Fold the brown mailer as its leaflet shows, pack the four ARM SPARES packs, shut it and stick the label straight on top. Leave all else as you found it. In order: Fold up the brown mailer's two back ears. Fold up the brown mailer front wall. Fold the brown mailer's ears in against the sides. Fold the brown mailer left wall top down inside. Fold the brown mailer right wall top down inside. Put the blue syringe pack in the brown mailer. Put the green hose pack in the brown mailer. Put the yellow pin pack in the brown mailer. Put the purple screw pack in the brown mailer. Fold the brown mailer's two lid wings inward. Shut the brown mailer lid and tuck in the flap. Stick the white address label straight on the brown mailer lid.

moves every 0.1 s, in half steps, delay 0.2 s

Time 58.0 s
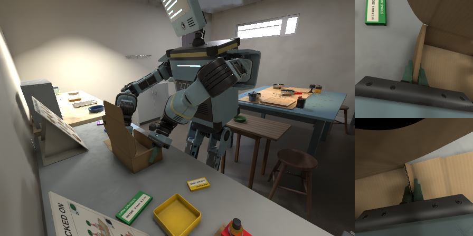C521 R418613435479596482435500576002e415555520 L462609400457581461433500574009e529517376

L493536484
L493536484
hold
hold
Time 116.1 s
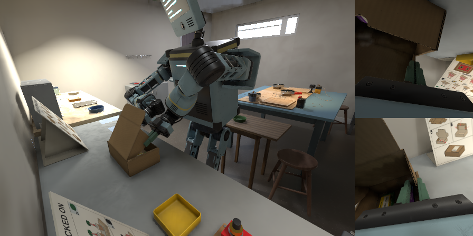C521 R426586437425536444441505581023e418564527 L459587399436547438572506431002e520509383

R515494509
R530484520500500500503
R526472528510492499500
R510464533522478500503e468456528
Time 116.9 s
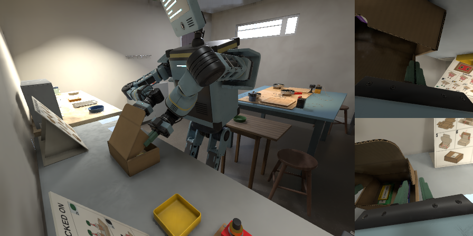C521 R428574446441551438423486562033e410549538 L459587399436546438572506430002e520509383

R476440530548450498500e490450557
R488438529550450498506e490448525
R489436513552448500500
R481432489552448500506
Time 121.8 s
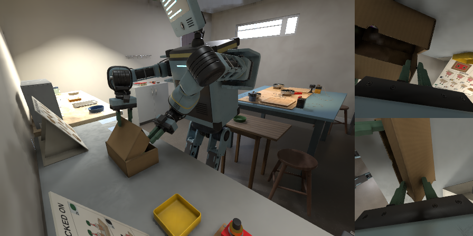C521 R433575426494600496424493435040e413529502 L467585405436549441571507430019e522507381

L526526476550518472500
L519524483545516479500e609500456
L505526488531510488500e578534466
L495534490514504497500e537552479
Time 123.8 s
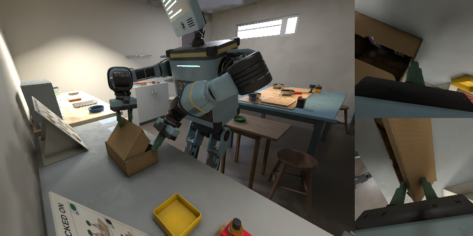C521 R433576426494600496424494435040e414529502 L469595401444579475564522426000e548514367

R504518504489500513500
R513534511476500526500
R517544513468500532500
R515546513468498534500 L502520498
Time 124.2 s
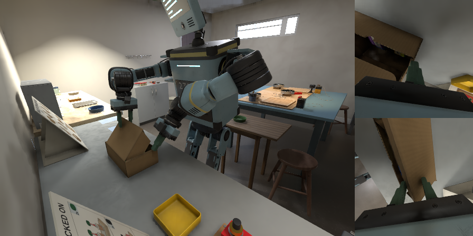C521 R434578427487599491425484436040e412530505 L469595401444579475564522426000e548514367

R513546511472498530500 L502506496
R511542509479498520514 L506488494500500498500
R511532511506498494500 L511468487
R509522513532498470520 L518452479e538462495
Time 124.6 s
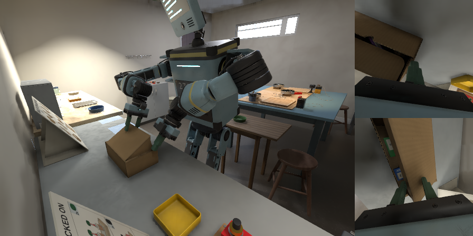C521 R437588430464588470433453442040e411537509 L469594400445579475564521426000e549513367

R509514511541500457500 L524456474500500500500e546460495
R509516511541500455503 L526466474e552480494
R507520508532500468500 L515480483e536496495
R502522504519502481500
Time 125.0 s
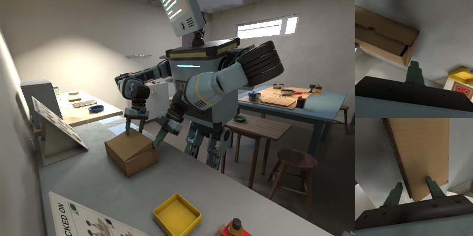C521 R439592433486598489426482435065e412537507 L473585395444579474564521426000e559507366

R502528504509500489500 L500502500
R500528504
R500520502
hold
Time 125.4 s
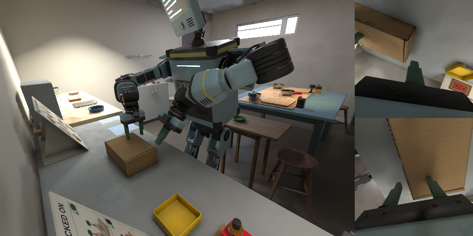C521 R440596434500600500425500434064e414539506 L474583394444579474564521426000e561506365

hold
hold
hold
hold
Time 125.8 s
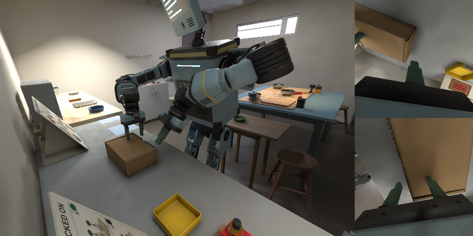C521 R440596434499600499425499434064e414539506 L474583394444579474564521426000e561506365

hold
L498500498
L498500496
hold
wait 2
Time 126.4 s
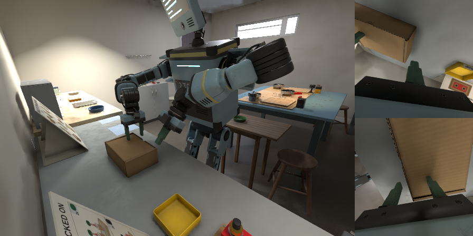C521 R440596434498600499425498434064e414539506 L474583394444579474564521426000e561506365

R500490502 L508498493514490503510
R496466502 L517494489530480504511
R472448506 L529490484542472505500
R447448518 L535488481552466504508e578502498
R420458526 L535486481557462506500e577502504
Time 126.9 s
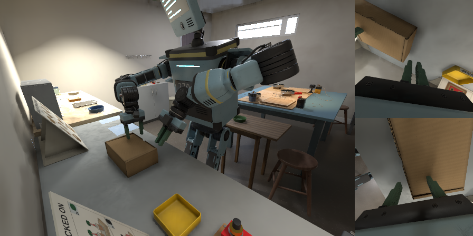C521 R439591434499600500425500434064e412536507 L477582392445582481571533437011e570508364

R398466532502502500500 L533484480557460506507
R394468532 L532484478557462506500
R398474532e483476541 L535488479557464506504
R412474527e486476533 L529488482546470505500
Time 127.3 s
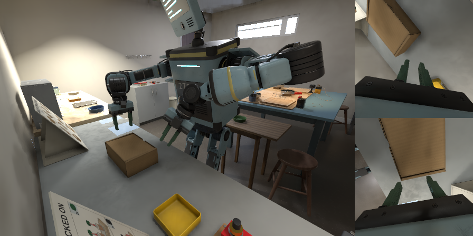C521 R420582440500600501425500434064e408531517 L484578388445583500582554479026e588509366

R435482521 L519490487534478504500
R465492511 L510496493520488503500
R488498503 L504500498
hold
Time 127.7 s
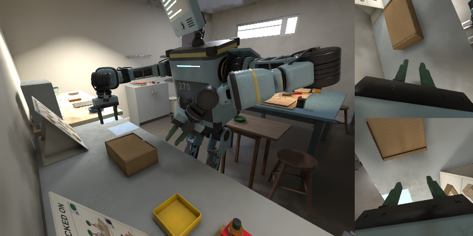C521 R404577446500600501425500434064e406527522 L490576384441579515580558514030e597512368

hold
hold
hold
L500504502
hold
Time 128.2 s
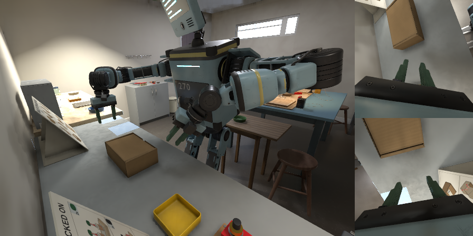C521 R403576446500600501425500434064e406527522 L490576384441579515580558515030e598512368

L502502502
hold
hold
hold
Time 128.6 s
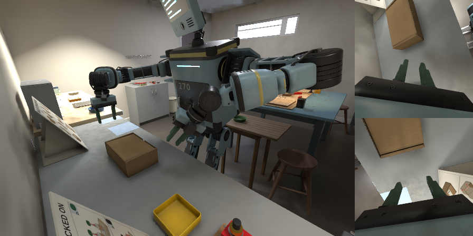C521 R403577446500600501425500434064e406527522 L490576384441579515580557515030e598513368

B500501502
B500505507
B500511515
B500518523
B500523531
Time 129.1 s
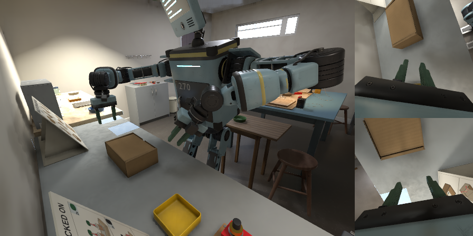C521 R405577442500600501426500433064e407527518 L494576382441579514580557517030e602512368

B500527537
B500530541
B499533544
B499535547
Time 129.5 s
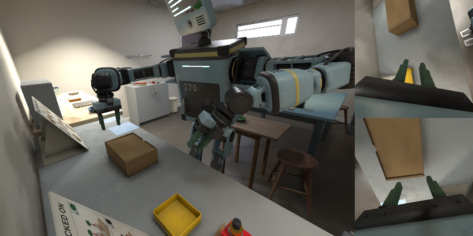C521 R420577419500600501434501425064e413527495 L515576370439579507578557525030e624513367

B499534547
B500534546
B500532544
B499530541
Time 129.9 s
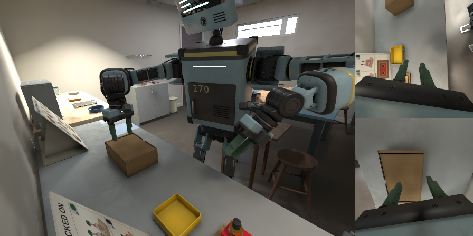C521 R444577393500600501445501416064e426527467 L545576357439579499573558536030e652513371

B499526537
B500522530
B500517523
B500511515
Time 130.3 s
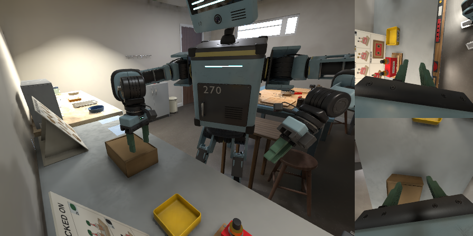C521 R465576375499600501455500411064e438527447 L569576351439579492569558544030e674513377

B500505507
hold
hold
hold
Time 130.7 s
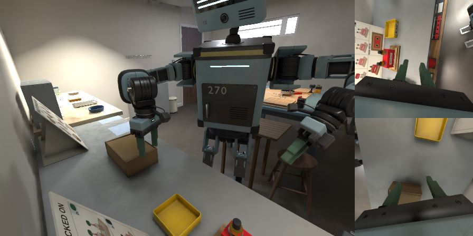C521 R470577371499600501458500409064e442527442 L575576350439579490567558546030e680513379

hold
hold
hold
hold
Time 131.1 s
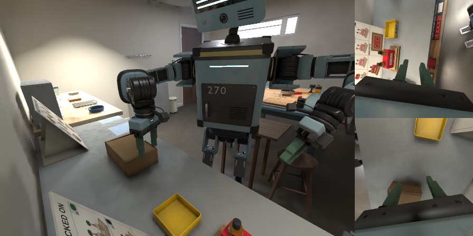C521 R470577371500600501458500409064e442527442 L575576350440579490567557546030e680513379

L522502472
L548504442
L568506421
L579504406
L583506402
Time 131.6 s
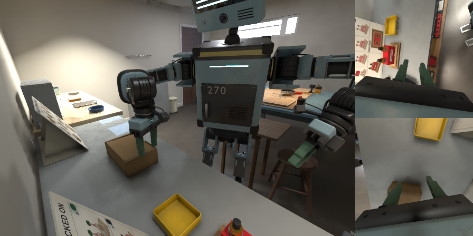C521 R470577371500600501458500409064e442527442 L582577342440579490568557546030e683514382

L581506402
L581506402
L579506404e481504481
L570506417e476500478
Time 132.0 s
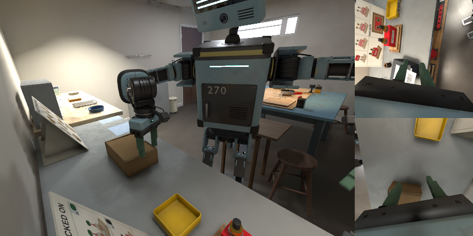C521 R470577371500600501458500409064e442527442 L599578320439579490567557547030e683517381

L555504434
L531502464
L509500489
hold
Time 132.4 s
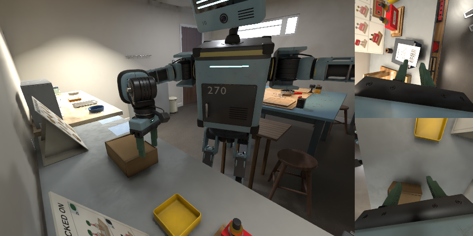C521 R470577371500600501458500409064e442527442 L613579303439579490567557547030e678518377

hold
R497498486498500494479 L498514506495506514500
R494496474495500488460 L497528512490512531500
R496496470493500486460 L497542518485516543500
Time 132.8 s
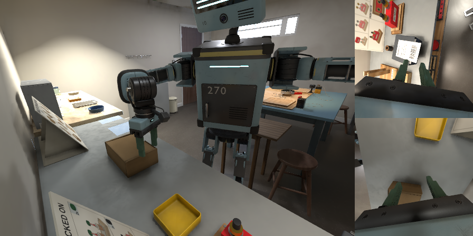C521 R470577371500600500458500409064e442527442 L613579303438578490567559545030e678519377

R496496470493498488473 L496544522482518553500
R497498482 L495542518482518553500
L491538511483516545500
L478530496488510527500
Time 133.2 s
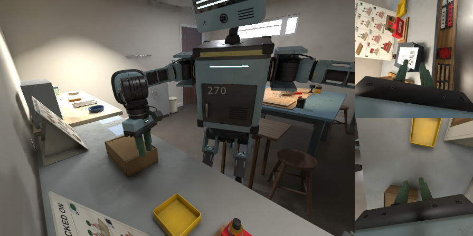C521 R469576365509600496458500409022e443528441 L612588307414551493547583531030e679531379

L464524481
L462516477500500502500
R498502500 L470510480
L479506486
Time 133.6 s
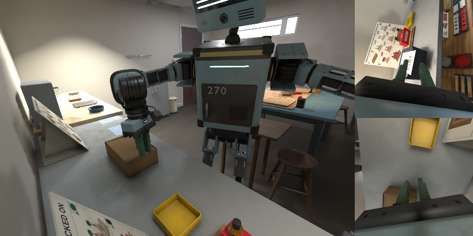C521 R469576365509600496459500409022e443528441 L607594305406535496533591523030e670540375

L487504489500500500470
L494502494
hold
hold
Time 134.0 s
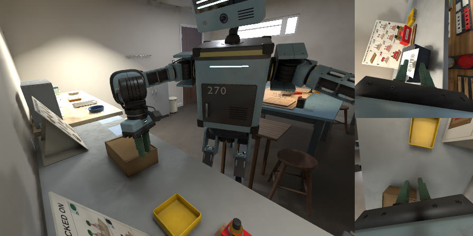C521 R468576365509600496459500409022e443528441 L602596302406535496533591523007e666541373

R500502500500500498500 L502510502
L508510505
L513498509
L519488513
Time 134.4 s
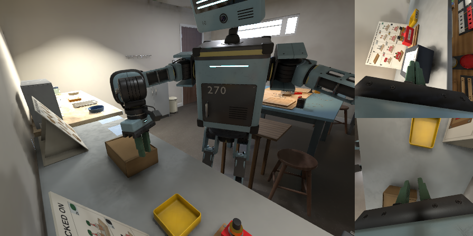C521 R468576365510599496459500409022e443529441 L602593302406533495531593522000e667541373

R502494500 L523476516
L519458515
L517448515
L517440515
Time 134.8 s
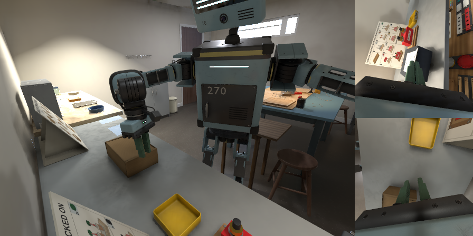C521 R469575365510599496459500409022e443528441 L606589304406535496533592523000e674536376

L511438519
L490440527500492500500
L464448533500484500500
L433464539500476500500
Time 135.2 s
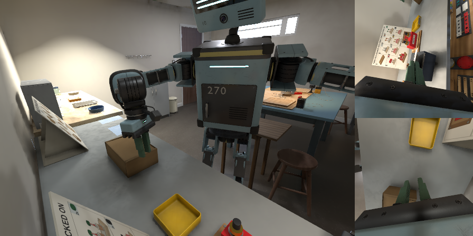C521 R469576364510599496459500409022e443528441 L608576308407535495533591524000e683529382

L407476543500470500500e524478526
L395484546502468500500
L399484544500470500500
L416490536500474500500
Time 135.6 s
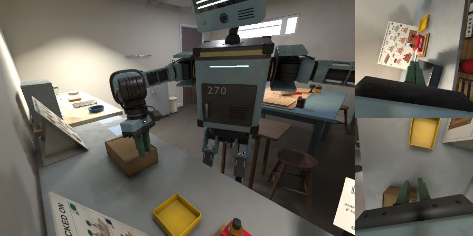C521 R469575364510599496459500409022e443528441 L592569317410536476528591530000e688524388

L438486525500482502500
L449488522500486502500
L453492521500486500500
L453492519500484500500e463464467
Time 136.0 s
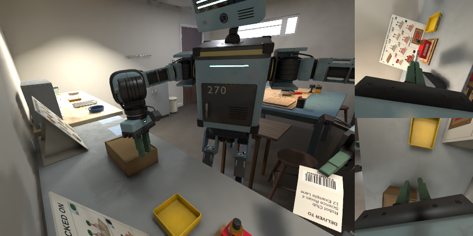C521 R469576364510599496459500409022e443528441 L575566325415535461522591534000e684517383

L447492522500482500500e459480465
L450496524500484498500e459492467
R500498500 L471496512e477496482
L492500503500498500500
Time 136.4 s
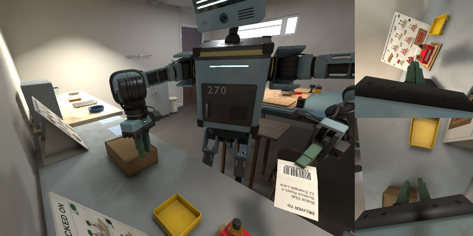C521 R469576364510599496459500409022e443528441 L564564330420535451518591536000e675512375

hold
hold
hold
hold
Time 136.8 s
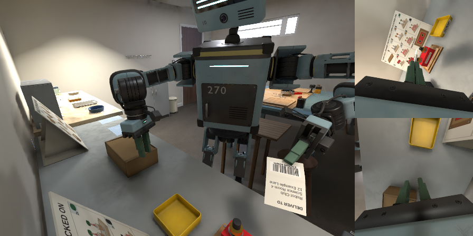C521 R469576364510599496459500409022e443528441 L562564331421535449517591537000e674512375

R498500502 L500498500
hold
hold
hold
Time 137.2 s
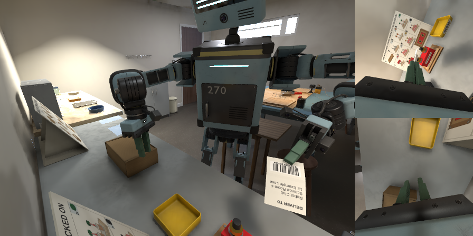C521 R468576365510599496459500409022e443528441 L562563331421535449517591537000e674511375

B500497495
B498492484
B496485470
B495478457
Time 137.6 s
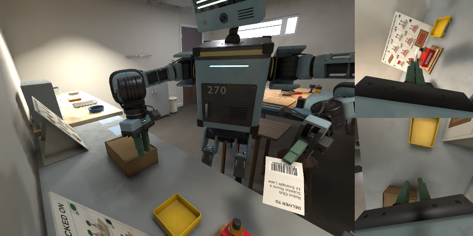C521 R466576367509599496457500410022e441528444 L559564332420535451518591537000e671511373

B494473447
L496500502500498500500 B492470440
B491468437
B492468437
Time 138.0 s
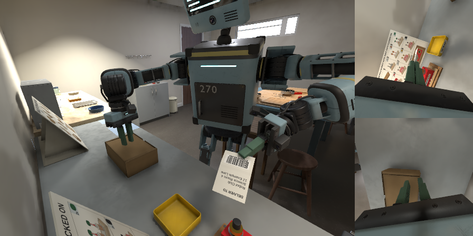C521 R441576392509599494443500418022e429528472 L528564342414535463523591533000e646511366

B493470440
B493474447
B494479457
R504498498 B496485469
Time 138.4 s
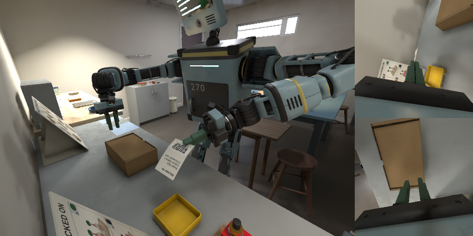C521 R418576426508599492429500429022e421528506 L494563361409535479529591529000e615511362

B498491483
hold
hold
hold
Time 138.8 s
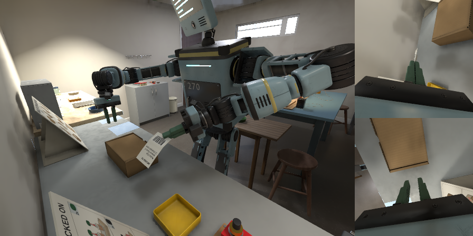C521 R412576438507599492425500434022e420528518 L484563369408535485530591527000e604511363

hold
hold
hold
hold
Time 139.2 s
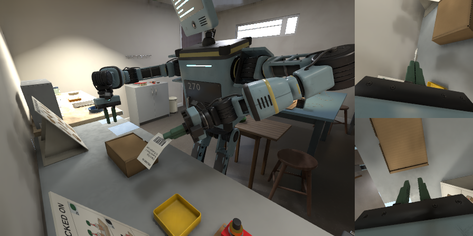C521 R413576437507599492425500434022e420528517 L485563368408535485530591527000e605512362

hold
L482504525e477510494
L460508551e449512488
L443512570
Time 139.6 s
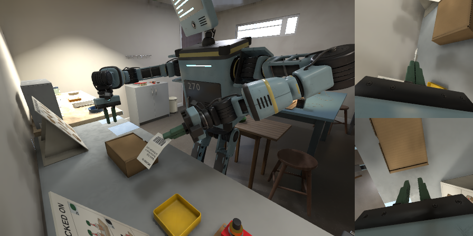C521 R413576437507599492425500434022e420528518 L483564371407535485530591527000e603512362

L434512581
L432516587
L434514585e384508506
L432514585e381508517
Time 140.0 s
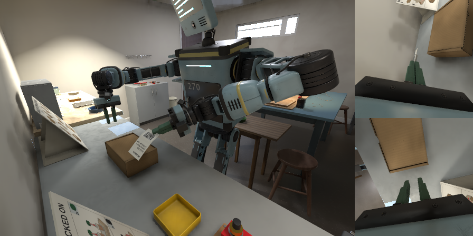C521 R412576438507599492425500434022e420528518 L470567388408535485530591527000e582515360

L432516587e383516525
L432514587e388520532
L434516583e395522540
L443520568498500502500e415528540
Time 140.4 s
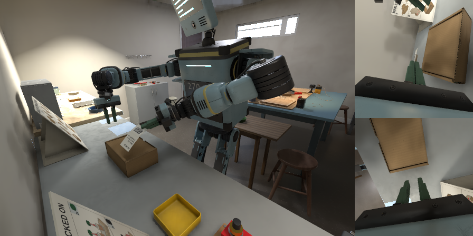C521 R412576438507599492425500434022e420528518 L455570408407535485530591527000e556518366

L454530554494500504500e435536537
L474538526494500506500e464540525
L490538505494500506500
L500536496496500504500
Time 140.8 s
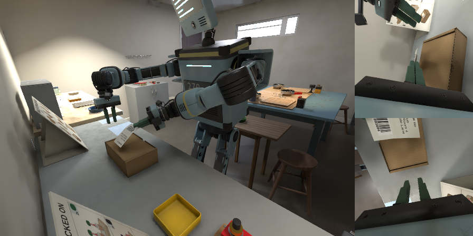C521 R412576438507599492425500434022e420528518 L445577419406531484527593524000e541525374

R504502496 L504532500498500502500
R518510473 L506528504
R536520445 L506530506
R551528426 L508530505496500502500
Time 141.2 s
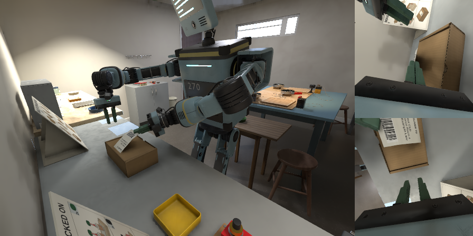C521 R414576435507599492425500434022e421528515 L445583420406529484525594523000e541532375

R556532416500500502500 L510530505494500506500e497526508
R556536420504500506500 L509530507494500506500
R553538432509500509500 L507528508494500506500
R544540449509500509500 L504518504
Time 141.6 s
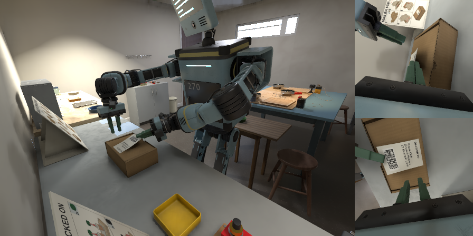C521 R425584418506600494425500434022e428532498 L447590421405526483522596520000e541538376

R531542464507500510500
R517546481504500506500
R506546496e511514489
R500530500
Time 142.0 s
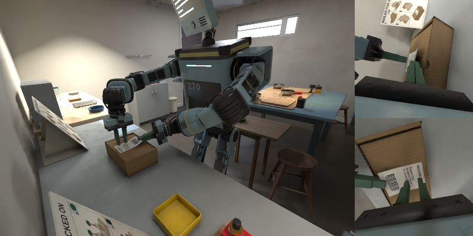C521 R433593409500600500425500434022e437535486 L448592421404524482520596518000e541540377

hold
hold
hold
L500494500498500500510
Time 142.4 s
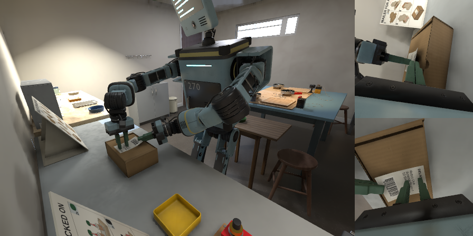C521 R433595409500600500425500434022e437535485 L448593421405524482521596519000e541540377

L500492500
L502494502
L502492502502500502504
L500492498
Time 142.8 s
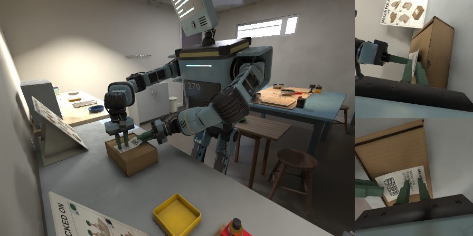C521 R433595409500600500425500434022e437535486 L448591422405524482521596518010e541540377

L500494500500500500500
L511492509
L523490518
L534490520502500498500e506494494
